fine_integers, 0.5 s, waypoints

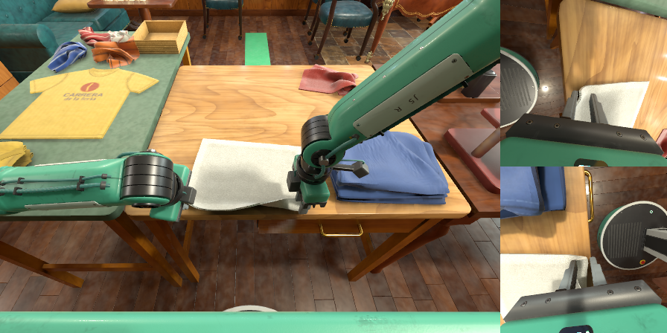R 422 -125 806, -1 0 -100, -100 -9 1, 26. L 429 160 813, 40 0 -92, 90 -17 39, 24. Base. Head 0 50. Camera 131 1 1296, 64 0 -77, 0 -100 0
42191,-12539,80599,23119,-21189,-51,2583,42896,15998,81348,21794,18258,4495,2375,0,0,0,7,8726

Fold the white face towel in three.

39091,-12175,80988,24673,-19329,-46,3284,41446,16102,82559,23744,17337,3483,3275,-9,10,1,9,8726
